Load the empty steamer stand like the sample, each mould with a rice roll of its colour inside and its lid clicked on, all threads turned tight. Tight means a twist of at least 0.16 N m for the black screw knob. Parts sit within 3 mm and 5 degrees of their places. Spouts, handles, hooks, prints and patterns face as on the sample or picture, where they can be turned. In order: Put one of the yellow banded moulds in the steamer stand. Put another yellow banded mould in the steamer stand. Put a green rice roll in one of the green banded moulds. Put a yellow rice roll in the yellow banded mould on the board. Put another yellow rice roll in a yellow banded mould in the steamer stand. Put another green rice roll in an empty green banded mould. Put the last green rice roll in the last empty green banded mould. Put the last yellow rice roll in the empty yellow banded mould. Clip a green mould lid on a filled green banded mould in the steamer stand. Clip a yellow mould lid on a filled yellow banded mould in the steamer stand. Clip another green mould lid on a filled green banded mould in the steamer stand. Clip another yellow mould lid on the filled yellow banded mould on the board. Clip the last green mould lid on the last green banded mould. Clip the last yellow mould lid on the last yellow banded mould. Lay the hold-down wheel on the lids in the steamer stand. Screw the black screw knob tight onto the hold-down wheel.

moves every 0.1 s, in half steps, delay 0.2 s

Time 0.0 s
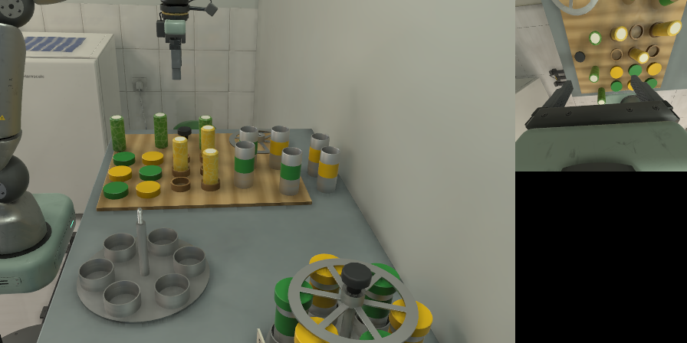C528 R453583537500600500512500401110e381537485

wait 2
R500502500e498492501
Re497482499
Re497474499
Re497470499
Re497466499
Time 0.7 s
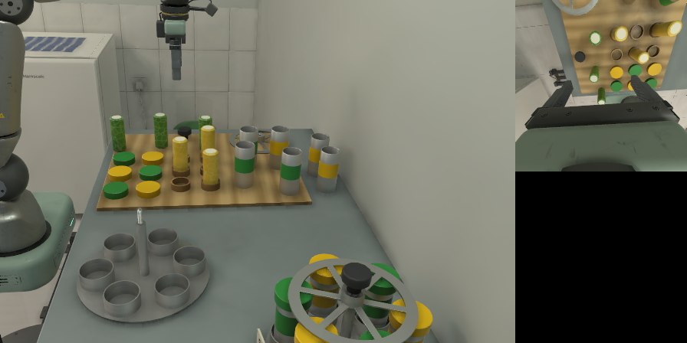C528 R453584537500600500512500401110e380536485

Re497462499
Re498460501
Re500462500
Re500464500
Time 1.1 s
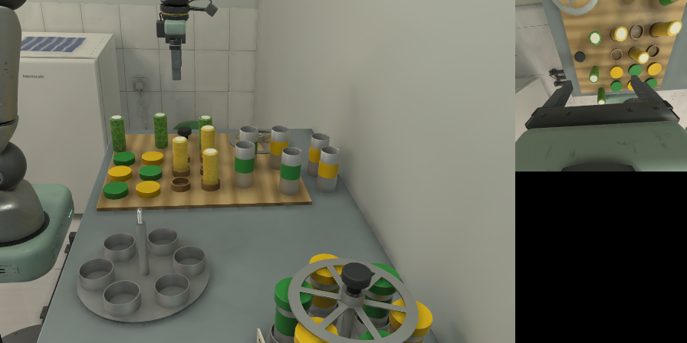C528 R453584537500600500512500401110e380528485

Re502466499
Re502472499
R500498500e500478500
Re500484500
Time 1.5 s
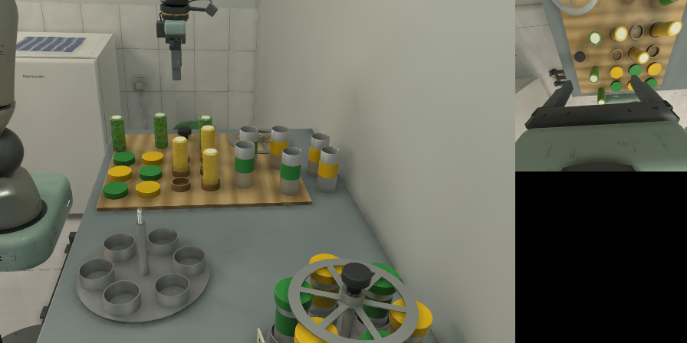C528 R453584537500600500512500401110e380520485

hold
hold
hold
hold
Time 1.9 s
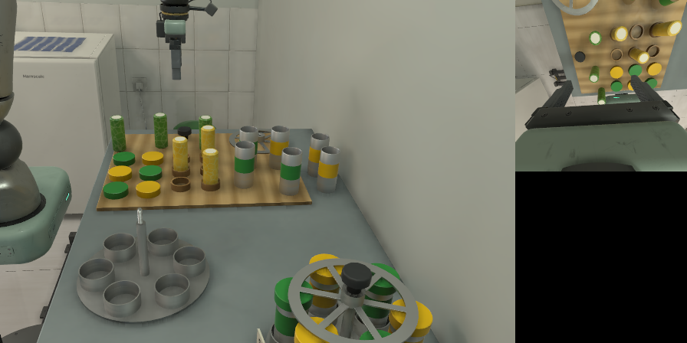C528 R453584537500600500512500401110e380516485

R516502497499502498500
R537508491499504498460
R564514484501506496460
R586518481500508494468
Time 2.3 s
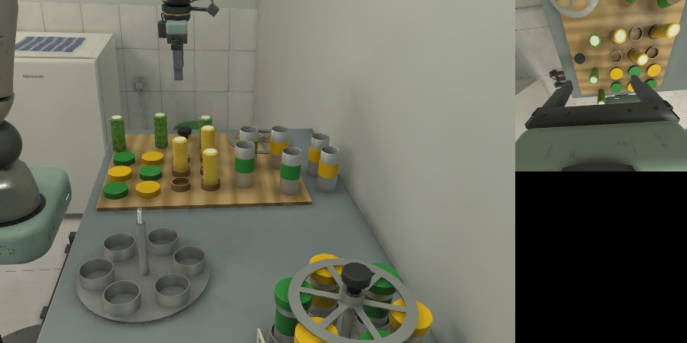C528 R456584537501600500511500401108e381517485

R596520478500510492500
R598522478500510492500
R598520478499510490500
R600522479499512490500
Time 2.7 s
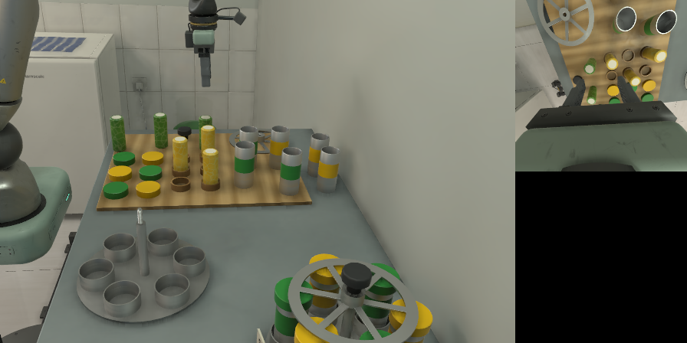C528 R475588532505600499505499400061e393520486

R600520477501512489500
R600520477501512489500
R598522478499512490500
R598524478499512490500
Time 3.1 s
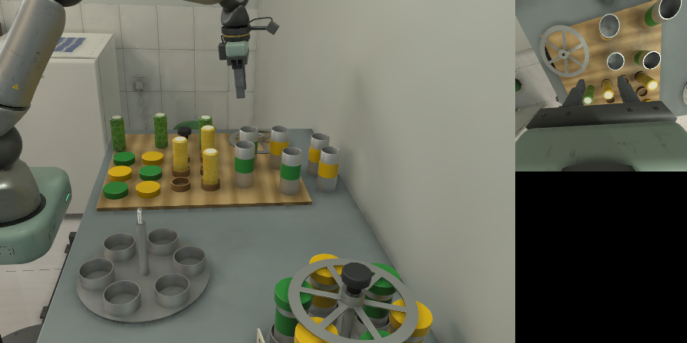C528 R497593527512599499496499400061e407526488

R598524478500512492500
R598524478500510492500
R598526478499510490500
R596528478501510489500
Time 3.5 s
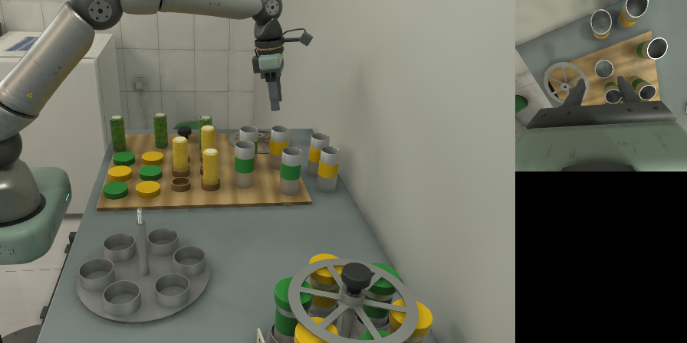C528 R519598522518598496486499401061e423537491

R588532481500508492500
R576534482500508494500
R550530491
R523524495499502496500
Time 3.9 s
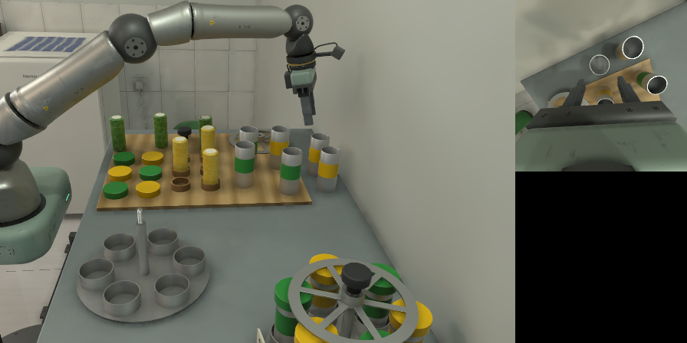C528 R540605517523597495479499402061e438554494

R508512498
hold
hold
hold
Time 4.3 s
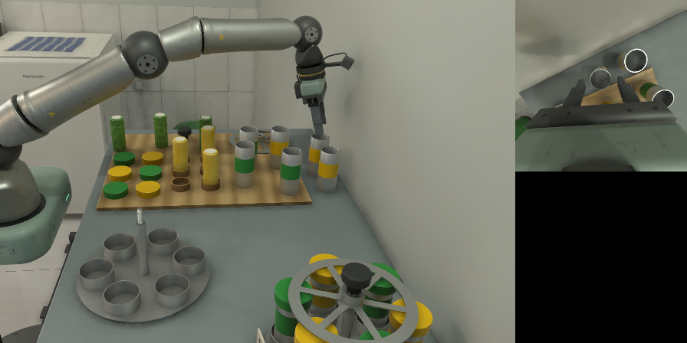C528 R545609516525597494478500403061e444563495

R503514501
R504530501
R504546501
R502552499
R502542499502500499500
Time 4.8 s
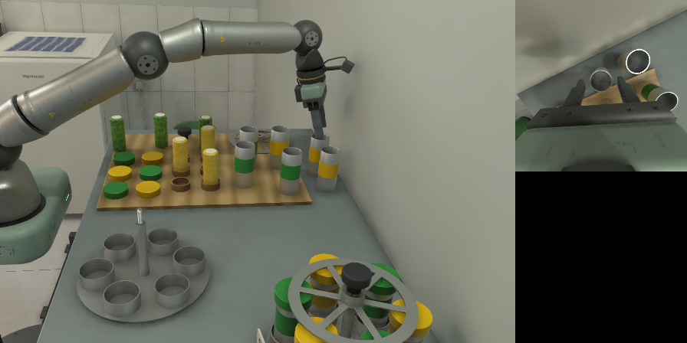C528 R545611517525597494478500403061e444563495

R500522500
hold
R501502502
hold
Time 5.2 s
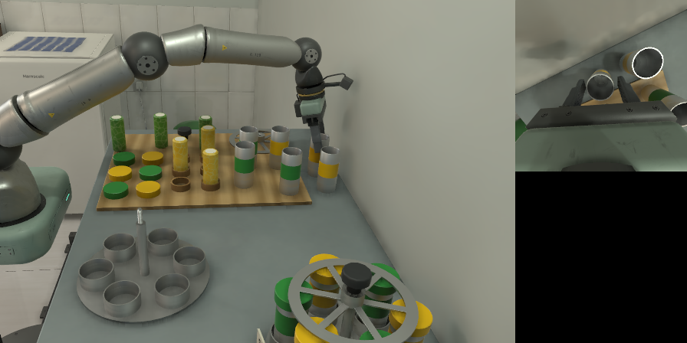C528 R546621516526597495478500403061e444563494

R500500500500500500460
R498498501500500500460
R500500500500500500460
R500500500500500500490
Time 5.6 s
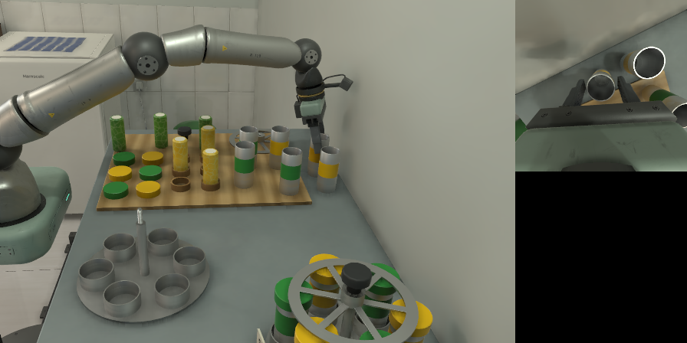C528 R546621517526597495478500403056e444563494

R500490500500500500490
R500470500500500500490
R497442497
R496416493
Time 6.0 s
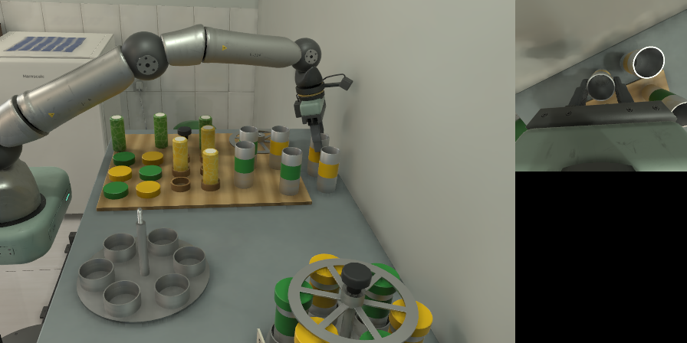C528 R546621516525597495478500403046e444563494

R491402486
R485408478
R477420467
R473436460
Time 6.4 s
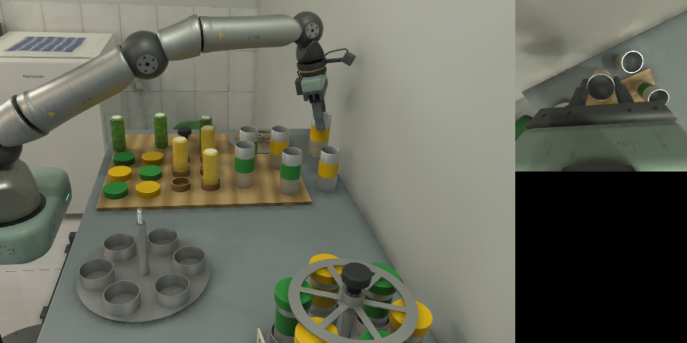C528 R544604515525597495478501403046e443562494

R469454455
R462470447
R455482437
R446494423e435426445
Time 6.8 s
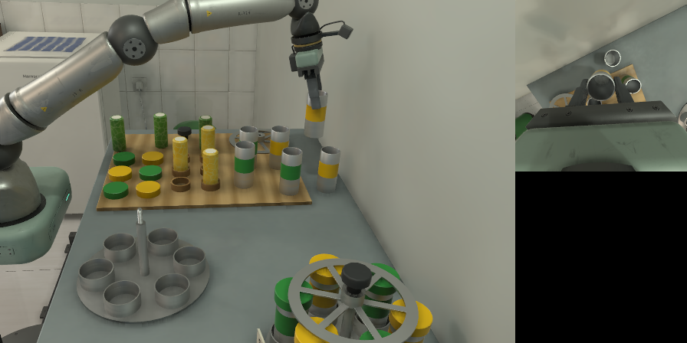C528 R539589506526597495478500403046e438552489

R440504414
R436506411
R437506413
R436506411
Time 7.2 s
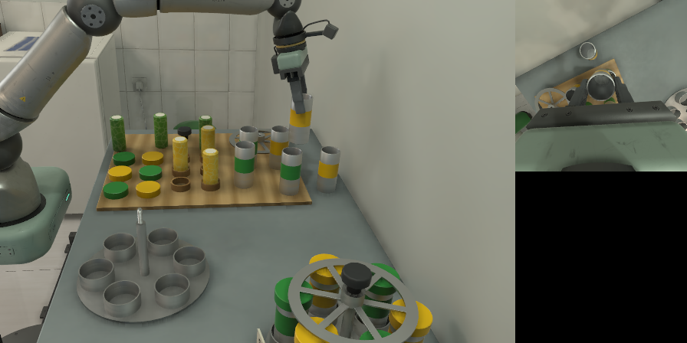C528 R527588490526596495478501403046e423536478

R436506409
R436506411
R438508410
R438508410
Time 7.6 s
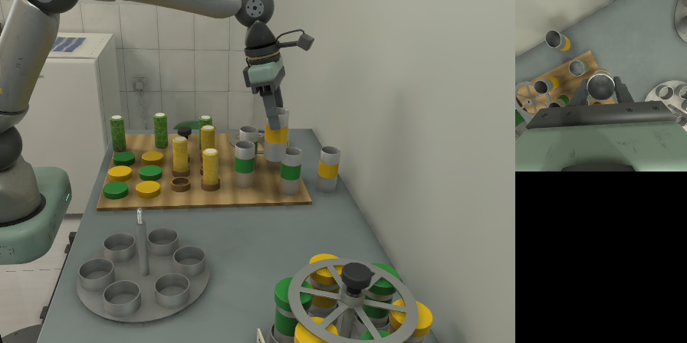C528 R513589470526596495478501403046e407526471

R436510409
R436514411
R439516412
R438520410
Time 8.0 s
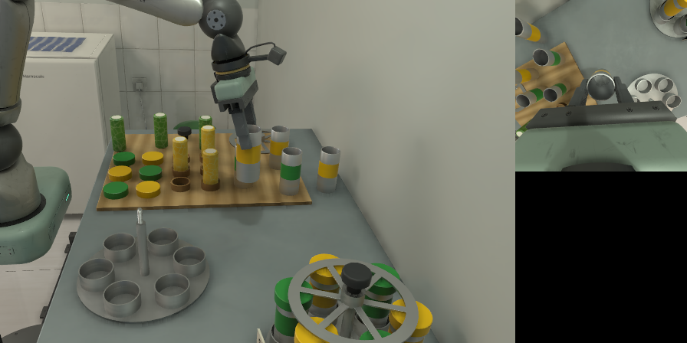C528 R499592449526596495478501403046e395521467

R440528414
R443536419
R451542430
R462544447
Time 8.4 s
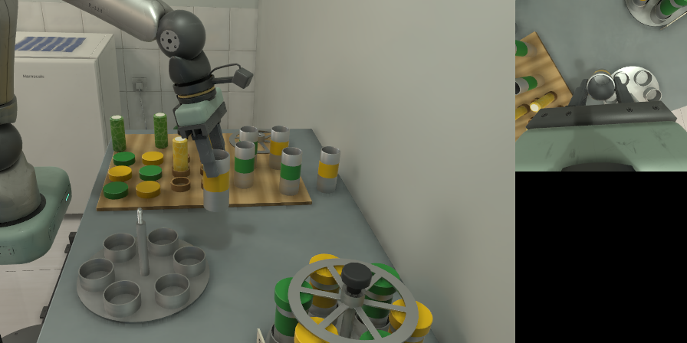C528 R485597430526596495478501403046e388519464

R477544465
R488544483
R494532494
R497512499
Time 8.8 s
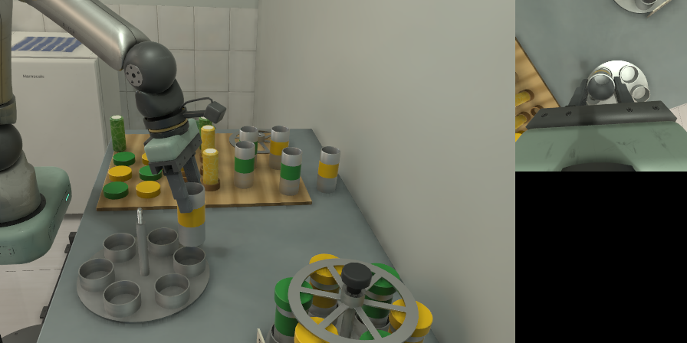C528 R477605418526597495478501403046e387519461

R500500500
hold
hold
R499510503
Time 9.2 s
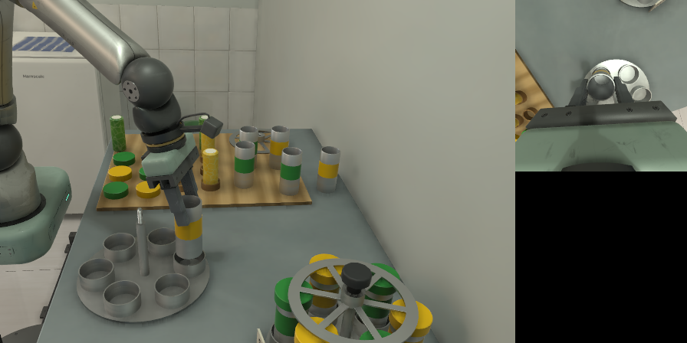C528 R476611417525597495478500403046e388519461

R497522503
R497532503497500499500
R498538501
R500530500500500500500
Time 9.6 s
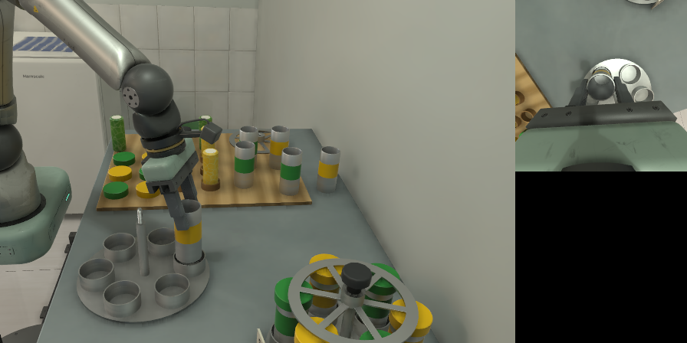C528 R475613417525597495478500403046e388520460

R502520499500500500513
R500508500500500500500
hold
hold
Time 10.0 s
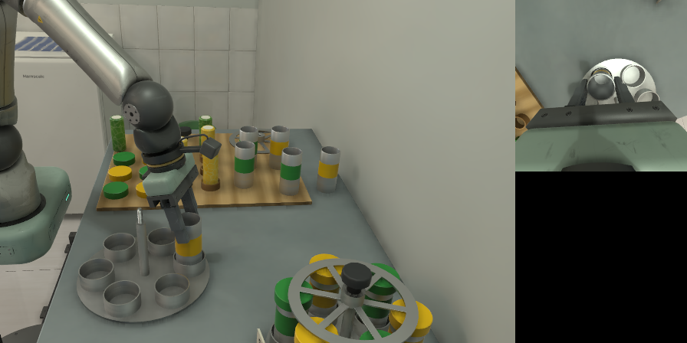C528 R475620417526596494478500403059e390520459

R500496500
R500482500
R500464500
R504452505
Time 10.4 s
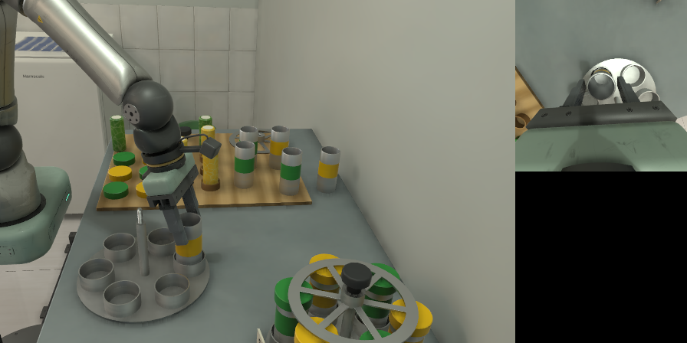C528 R475619417526596494478500403059e390520459

R513450515500498500500
R535464537500496500500
R557482560501494502500
R570492575501492502500
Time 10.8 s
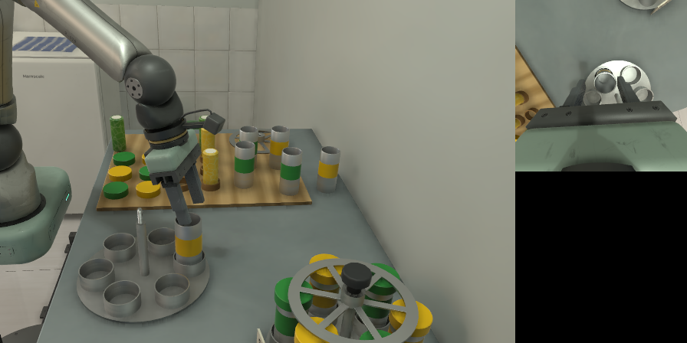C528 R477610418526596494478500402059e387519462

R573496578500490500500
R573496580499490498500
R573496580500490500500e544518499
R573494578500488500500
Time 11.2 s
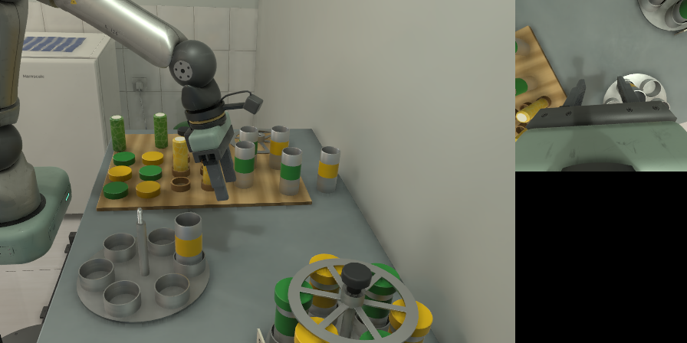C528 R493607436526597496485499401059e394521463

R572496576500488500500
R573496580500490500500
R573496580502490499500
R573496578502490499500
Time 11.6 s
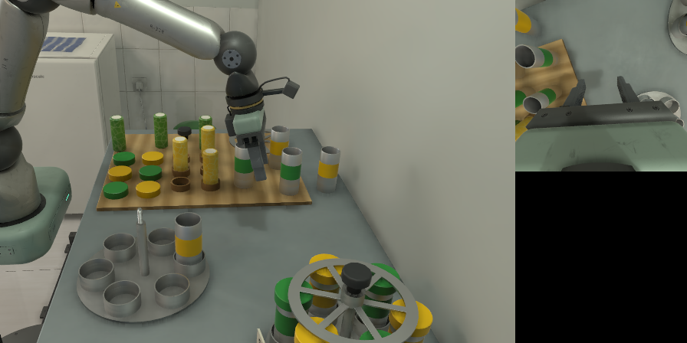C528 R509606454525597498494499400059e405526464

R573496578500490500500
R573498580499488498500
R573500578499488498500
R573500578500490500500
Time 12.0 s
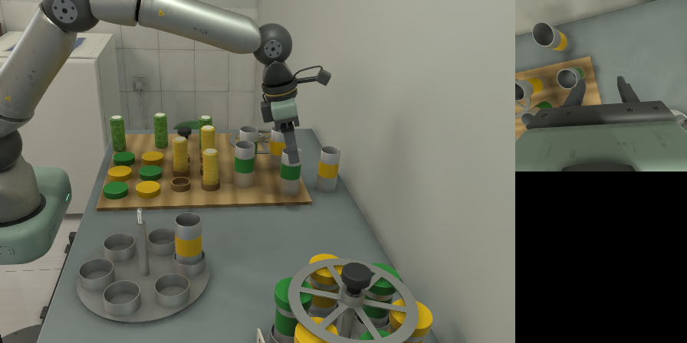C528 R526605471525597500501500400059e419534468

R573504578500492500500
R569508573500492500500
R563512566499492498500
R543518543
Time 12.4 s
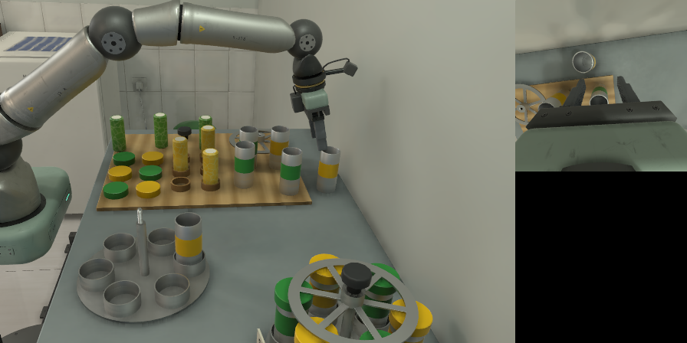C528 R541606489525597502509499400059e435548475

R521520521501498497500
R508510506
hold
R500500500500500500500
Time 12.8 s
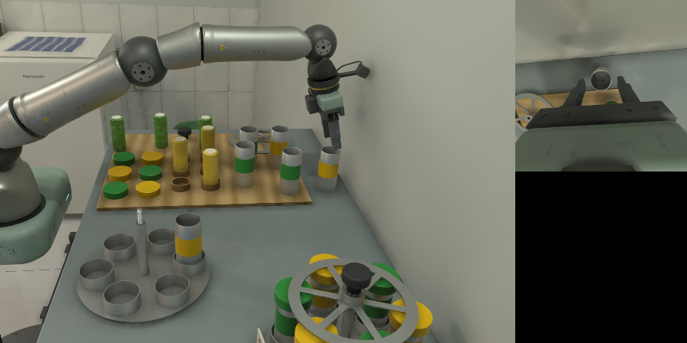C528 R549609497525597503512499401059e445563482

hold
R500502500
R500512500
R500528500
R502544499
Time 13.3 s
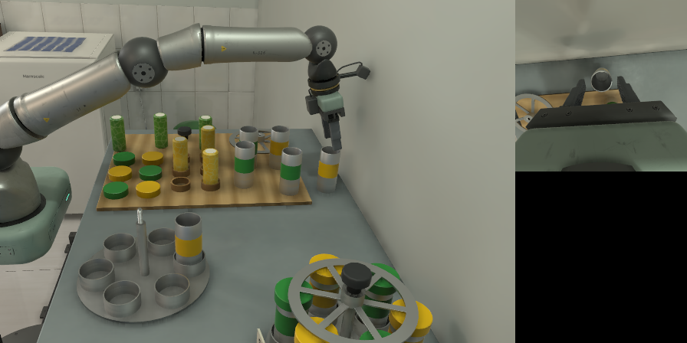C528 R549610497525597503512500401059e445563482

R500550500
R500540500
R500520500
R500508500
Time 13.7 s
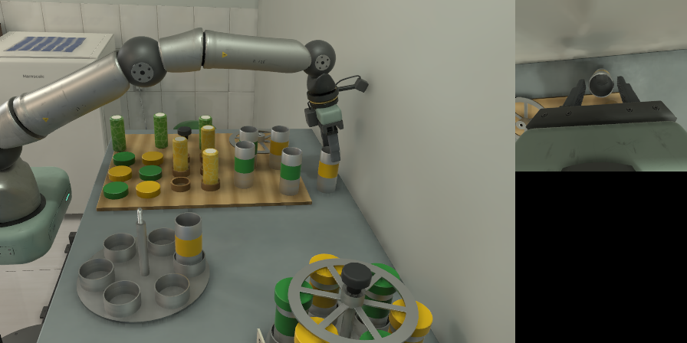C528 R550619497525597503512500401059e445563481

hold
hold
R500500500500500500460
R500500500500500500460
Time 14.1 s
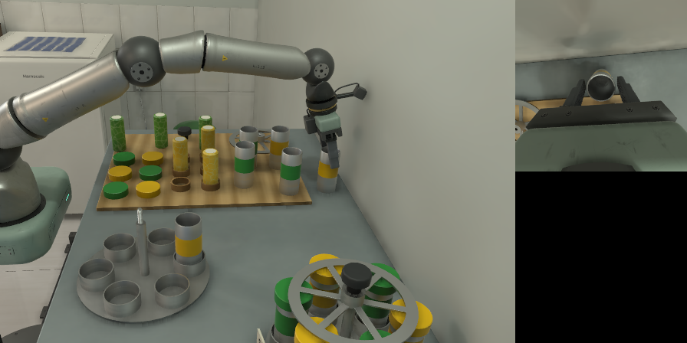C528 R549621497526597503512500401059e445563481

R500500500500500500460
R500500500500500500490
R500498500500500500490
R500484500500500500490
R499462498
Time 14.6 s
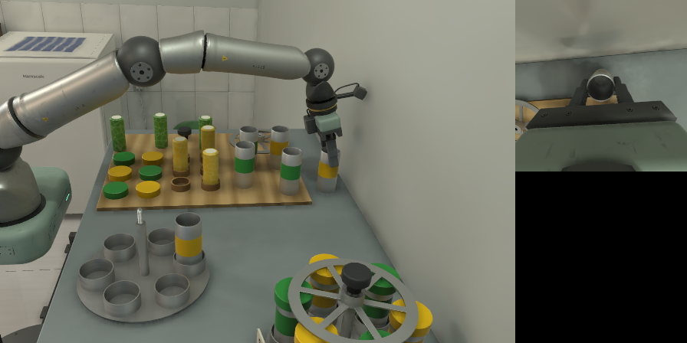C528 R549621497526597503512500401046e445563481

R497432497
R492410496
R485406492
R479414488
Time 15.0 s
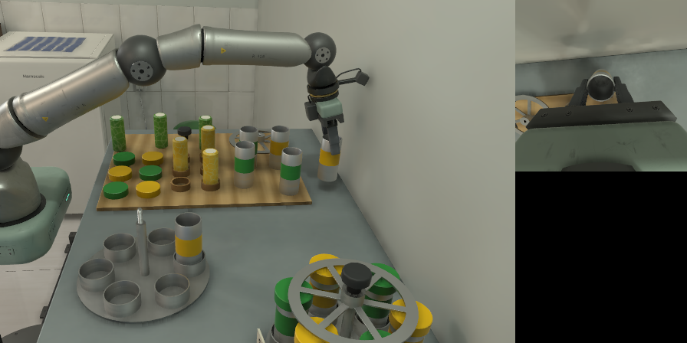C528 R549610497526597503512500401046e445562482

R471424480
R463438476
R454452468
R446470462
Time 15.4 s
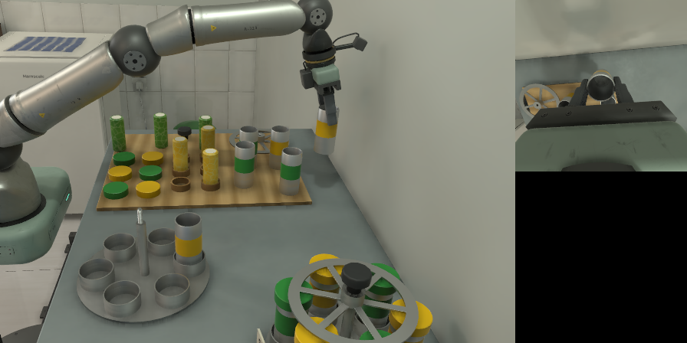C528 R544592493526597503512500401046e442557481

R432488456
R424502451
R418510446
R415514443
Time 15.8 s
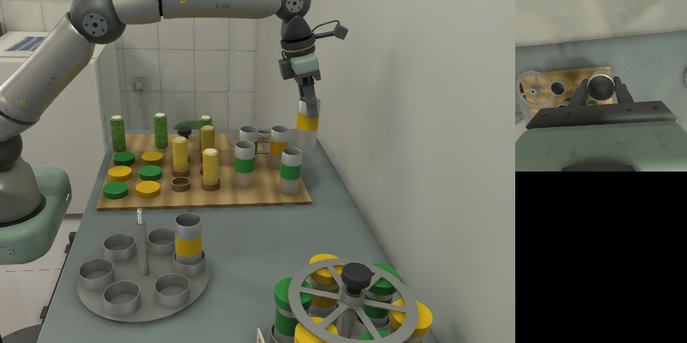C528 R530587484526597503512500401046e428540475

R413514443501500502500
R413514443
R413514443
R415514443
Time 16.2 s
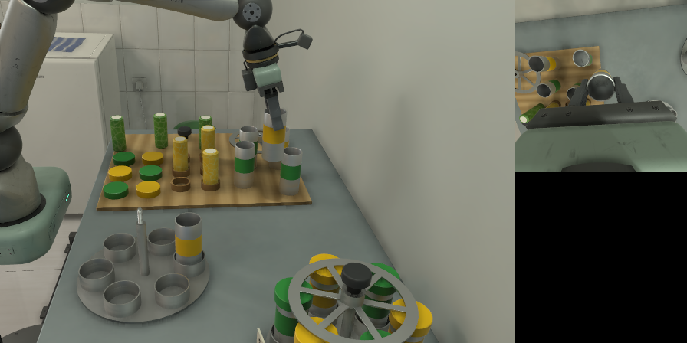C528 R511590472526597503512500401046e408527470

R415516443
R415514443
R415514443
R416516445
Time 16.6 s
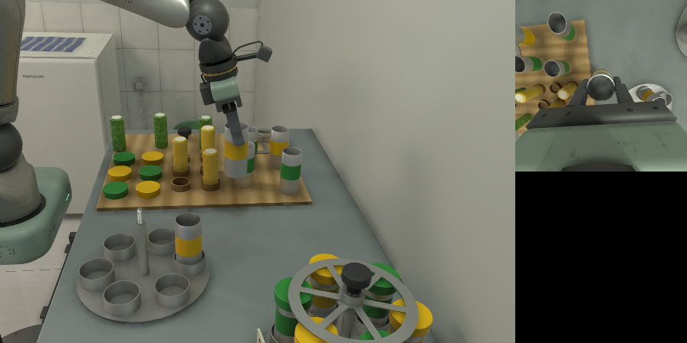C528 R492594459526597503512500401046e391519469

R416516445
R415518443
R415520443
R416520445
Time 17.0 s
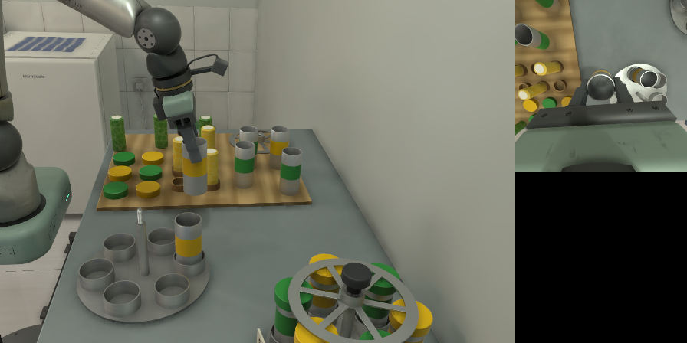C528 R473597446526597503512500401046e377516472

R416522445
R418526446
R428528451
R439530458
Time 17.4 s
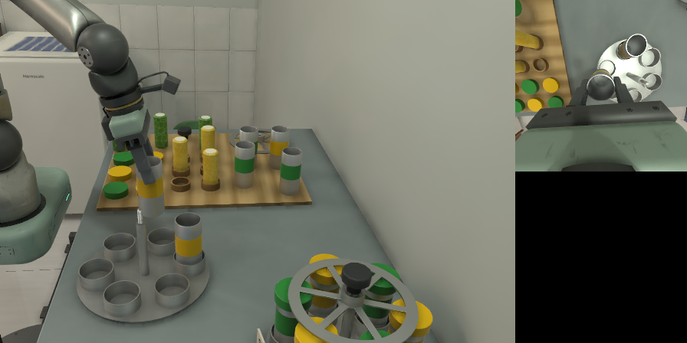C528 R454603434526597503512500401046e367515475

R460532473
R479528486
R492516494
hold
